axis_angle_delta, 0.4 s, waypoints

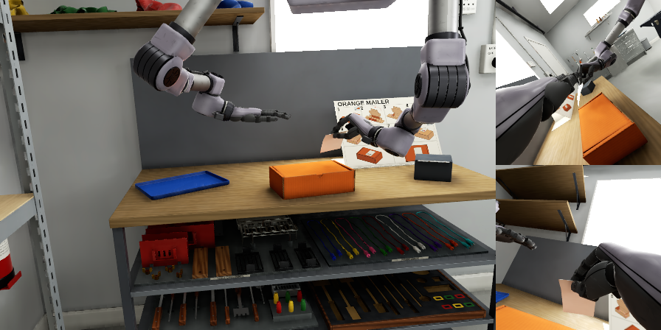R 345 -10 992, 52 73 -45, 53 13 84, 0, tips 15 42 123, 21 52 125, 5 55 124, -12 43 56, -28 40 51. L 289 222 992, 14 -44 -88, -27 84 -47, 29, tips 56 -104 74, 30 -143 97, 5 -153 101, -20 -145 97, -44 -122 85. Base. Camera -999 69 1214, 96 16 -23, 15 -99 -4

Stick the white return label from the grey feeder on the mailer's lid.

right position: 0.1 -0.2 0.1; rotation: -0.05 -0.27 -0.96 0.3; thumb: 0.3 1.1 -0.4; index: -0.1 -1.0 -0.4; middle: 0.0 -0.3 -0.1; ring: 0.0 0.0 0.0; little: 0.0 -0.1 0.1
left position: 0.2 -0.1 0.0; rotation: 0.56 -0.54 0.62 0.1; gripper: 3.0; thumb: 0.0 0.0 0.0; index: 0.0 0.0 0.0; ring: 0.0 0.0 0.0; little: 0.0 0.1 0.1
base: -0.9 1.7 3.0
